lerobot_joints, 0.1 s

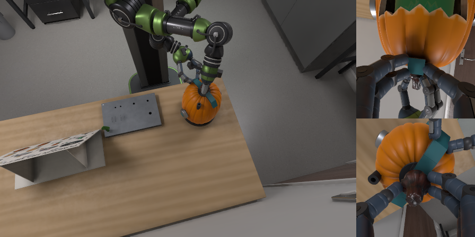R joints -52 29 72 -39 -93 -103, 481 189 254, -1 1 -100, -87 50 1, 35, tips 0 -27 145, 12 25 147, -12 25 146. L joints -53 -21 100 -71 -104 3, 406 160 217, 91 22 -34, -24 97 0, 18, tips 0 19 145, 12 -18 146, -12 -15 146. Torso joints 819. Base. Camera 851 -20 959, -35 9 -93, 23 97 1
{"right_j1.pos": -52.4, "right_j2.pos": 28.9, "right_j3.pos": 71.9, "right_j4.pos": -38.9, "right_j5.pos": -93.4, "right_j6.pos": -102.9, "right_grip.pos": 28, "right_thumb_x.pos": 0.0, "right_thumb_y.pos": -26.8, "right_thumb_z.pos": 145.1, "right_index_x.pos": 11.5, "right_index_y.pos": 25.2, "right_index_z.pos": 146.5, "right_middle_x.pos": -11.5, "right_middle_y.pos": 24.9, "right_middle_z.pos": 146.4, "left_j1.pos": -52.6, "left_j2.pos": -21.3, "left_j3.pos": 99.8, "left_j4.pos": -71.2, "left_j5.pos": -103.9, "left_j6.pos": 3.0, "left_grip.pos": 14, "left_thumb_x.pos": 0.0, "left_thumb_y.pos": 18.8, "left_thumb_z.pos": 145.1, "left_index_x.pos": 11.5, "left_index_y.pos": -17.6, "left_index_z.pos": 145.8, "left_middle_x.pos": -11.5, "left_middle_y.pos": -15.0, "left_middle_z.pos": 146.1, "t1.pos": 818.9, "forward.pos": 0.0, "left.pos": 0.0, "turn_left.pos": 0.0}

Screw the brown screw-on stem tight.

{"right_j1.pos": -52.0, "right_j2.pos": 36.9, "right_j3.pos": 58.1, "right_j4.pos": -37.9, "right_j5.pos": -110.7, "right_j6.pos": -72.7, "right_grip.pos": 15, "right_thumb_x.pos": 0.0, "right_thumb_y.pos": -12.6, "right_thumb_z.pos": 141.1, "right_index_x.pos": 11.5, "right_index_y.pos": 17.4, "right_index_z.pos": 143.7, "right_middle_x.pos": -11.5, "right_middle_y.pos": 16.0, "right_middle_z.pos": 143.7, "left_j1.pos": -52.4, "left_j2.pos": -21.3, "left_j3.pos": 99.9, "left_j4.pos": -71.2, "left_j5.pos": -103.7, "left_j6.pos": 2.9, "left_grip.pos": 2, "left_thumb_x.pos": 0.0, "left_thumb_y.pos": 8.2, "left_thumb_z.pos": 141.5, "left_index_x.pos": 11.5, "left_index_y.pos": -5.7, "left_index_z.pos": 141.0, "left_middle_x.pos": -11.5, "left_middle_y.pos": -9.3, "left_middle_z.pos": 144.3, "t1.pos": 818.7, "forward.pos": 0.1, "left.pos": 0.0, "turn_left.pos": 0.0}
